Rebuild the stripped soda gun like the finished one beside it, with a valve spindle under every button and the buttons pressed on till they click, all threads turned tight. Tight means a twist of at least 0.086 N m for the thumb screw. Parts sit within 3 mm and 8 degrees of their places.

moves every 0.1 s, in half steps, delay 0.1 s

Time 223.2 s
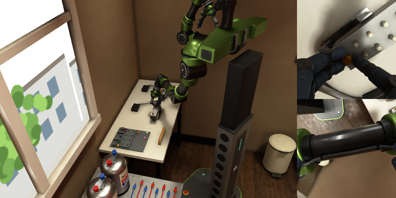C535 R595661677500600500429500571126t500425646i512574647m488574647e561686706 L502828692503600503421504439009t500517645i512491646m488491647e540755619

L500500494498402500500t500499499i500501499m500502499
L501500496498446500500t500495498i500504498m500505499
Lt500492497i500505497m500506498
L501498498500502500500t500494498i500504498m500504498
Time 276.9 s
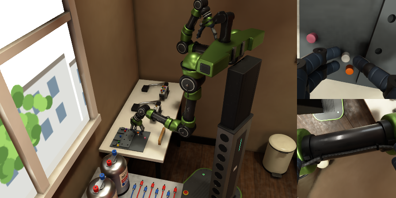C535 R594679677500600500429500571126t500425646i512574647m488574647e561704707 L463844623504600500401504515017t500518645i512483646m488483647e551790572

L502500500
hold
hold
L502508500
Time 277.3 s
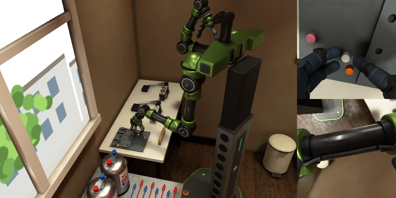C535 R594679677500600500429500571126t500425646i512574647m488574647e561704707 L463844623504600501401504515017t500518645i512483646m488483647e551790572

L502516500
L502522500
L502522500
hold
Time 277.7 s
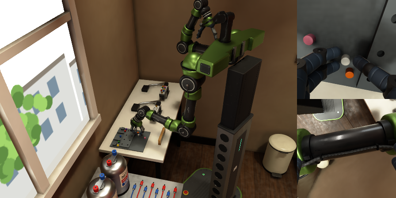C535 R594679677500600500429500571126t500425646i512574647m488574647e561704707 L463847623504600501401504515017t500518645i512483646m488483647e551790572

hold
hold
Lt500497500i500504500m500504500
Lt500496500m500505500
Li500504500m500505500
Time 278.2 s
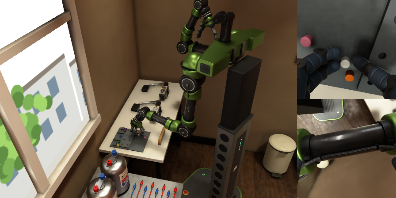C535 R594679677500600500429500571126t500425646i512574647m488574647e561704707 L463848623504600501401504515015t500517645i512485646m488485647e551790572

Lt500496500i500505500m500505500
Lt500496500m500505500
Lt500501500i500505500m500501499
Li500505500m500500499
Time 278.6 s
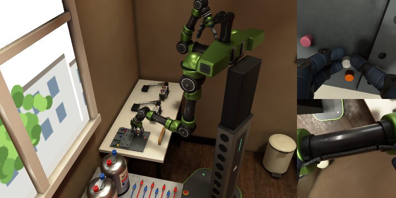C535 R594679677500600500429500571126t500425646i512574647m488574647e561704707 L463848623504600501401504515008t500514646i512490646m488488648e551790572

Li500505500
Lt500499500i500500499m500502500
Lt500496499i500501499m500504499
L502498500t500493498i500502498m500506498
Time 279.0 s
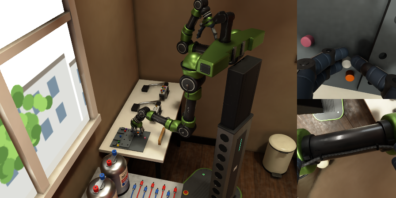C535 R594679677500600500429500571126t500425646i512574647m488574647e561704707 L463848623504600501401504515007t500515645i512494646m488488647e551790572

L502482500
L505464505500498500500m500506498
L516446521500494500500m500507498
L527434543500492500500i500501500m500507497
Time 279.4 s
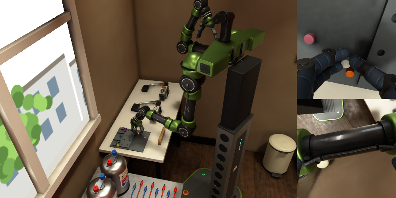C535 R594679677500600500429500571126t500425646i512574647m488574647e561704707 L464845623504600501401504514003t500512645i512495645m488488647e551790572

L541424564498488500500
L552420582500486500500
L559422594500484500500
L563426602500484500500
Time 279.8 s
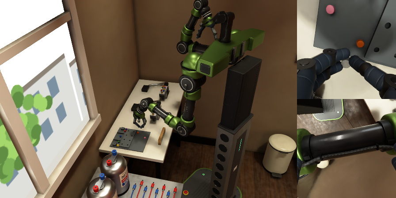C535 R594679677500600500429500571126t500425646i512574647m488574647e561704706 L470833634503600501400503507003t500512645i512496645m488488647e549790574

L568440606500484500500
L572452612500484500500
L574470613500484500500
L573482616500484500500
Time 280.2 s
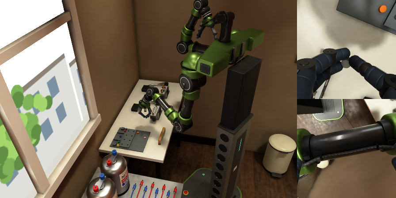C535 R594679677500600500429500571126t500425646i512574647m488574647e561704706 L481823652503600501400503498003t500512645i512496645m488488647e546789582

L569492608500484498500
L560498596501486498500
L544508569
L530516544502494500500
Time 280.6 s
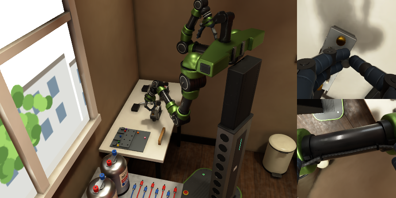C535 R595679677500600500429500571126t500425646i512574647m488574647e561704706 L491822670503600501401503490003t500512645i512496645m488488647e543786594

L518514520
L508508508
L502502501500500500500
hold
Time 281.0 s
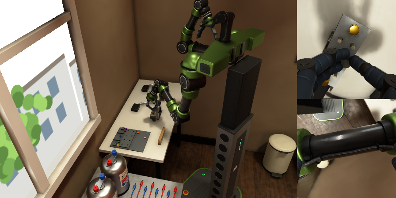C535 R595679677500600500429500571126t500425646i512574647m488574647e561704706 L494824674503600502401503488003t500512645i512496645m488488647e543785597

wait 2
L501500498
L501502498
L501504498
L501506498
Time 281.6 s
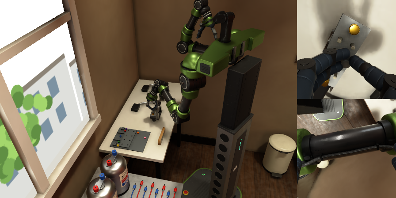C535 R595679677500600500429500571126t500425646i512574647m488574647e561704707 L494825674503600501401504488003t500512645i512496645m488488647e543785597

L501508498
L501508498
hold
hold
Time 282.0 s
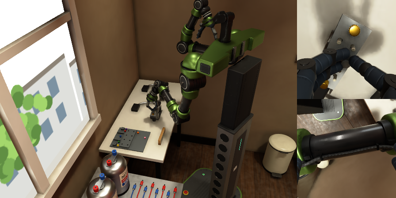C535 R595679677500600500429500571126t500425646i512574647m488574647e561704706 L494826674503600501401504488003t500512645i512496645m488488647e543785597

hold
hold
Lt500498500m500504499
Lt500501500m500501500
Lt500501500i500498500m500498500
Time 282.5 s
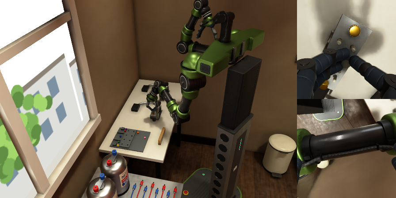C535 R595679677500600500429500571126t500425646i512574647m488574647e561704706 L494826674503600501401504488003t500513645i512496645m488488647e543785597

Lt500503499i500497500m500497499
Li500496500
Lt500502500m500498500
Li500494501
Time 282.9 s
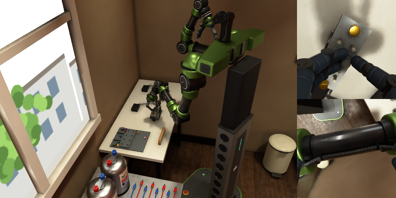C535 R595679677500600500429500571126t500425646i512574647m488574647e561704706 L494826674503600501401504488009t500515644i512493645m488486646e543785597

Li500493502
L501490498t500502501i500492502m500498500
L499478496500498500500i500494501
L493466487498492499500
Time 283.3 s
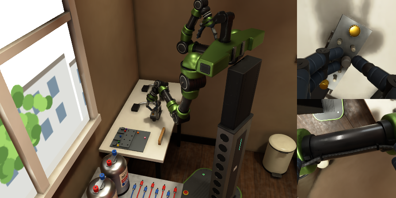C535 R595679677500600500429500571126t500425646i512574647m488574647e561704706 L494826674503600501401504488013t500516645i512487646m488484647e543785597

L483462475495484497500t500501500
L471468458493474496500i500499500
L460480440490464494500
L451492428490458492500
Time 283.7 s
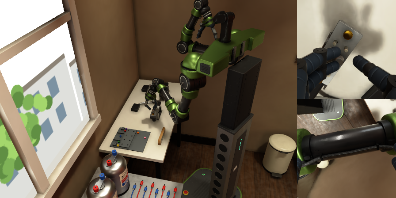C535 R595679677500600500429500571126t500425646i512574647m488574647e561704707 L491820670505600499403505478018t500518645i512483646m488483647e542784598

L447500423489456490500
L445506421489456490500
L445512421489456488500
L445520423489456488500
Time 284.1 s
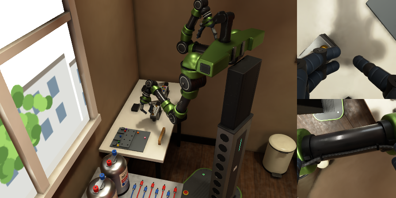C535 R594679677500600500429500571126t500425646i512574647m488574647e561704707 L482820657511599495411508454018t500518645i512483646m488483647e538784597

L448530425491456488500
L448538427491456488500
L451548430493456487500
L454554431493456487500
